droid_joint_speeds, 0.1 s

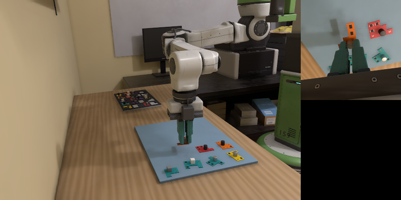R joints 15 85 -94 94 84 -86 10, 858 243 58, 1 0 -100, -94 34 -1, 12. Torso joints 392. Base. Camera 1226 793 404, -41 -86 -32, -89 45 -6

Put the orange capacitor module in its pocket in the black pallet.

[0.60, 0.13, -0.03, 0.55, 0.12, 0.01, -0.15, 0.93, -0.023, 0.000, 0.000, 0.00]
